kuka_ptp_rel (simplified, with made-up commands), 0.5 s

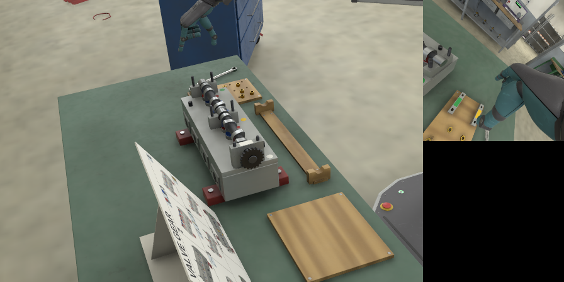R joints 29 96 263 17 -64 -30, 809 -343 184, 0 0 -100, 100 -4 0, 60, tips 15 -7 122, 15 101 119, 7 36 86, -8 31 79, -18 32 70. Torso joints 626. Base. Camera 1156 1193 850, -19 -82 -55, -95 29 -12

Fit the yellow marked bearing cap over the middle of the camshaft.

PTP_REL {A1 3.79, A2 -5.98, A3 19.7, A4 3.22, A5 4.42, A6 -5.76}
GRIP(60.2)
